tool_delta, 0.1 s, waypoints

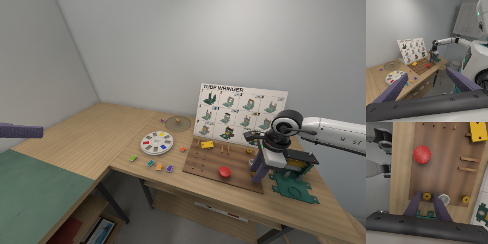R 294 462 280, 0 100 1, 30 -1 95, 40. L -278 148 134, 86 38 35, 46 -25 -85, 128. Base. Camera 489, 0 58 81, 100 0 0

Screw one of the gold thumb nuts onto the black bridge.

R500500500501500499460 L500500500 B500500500
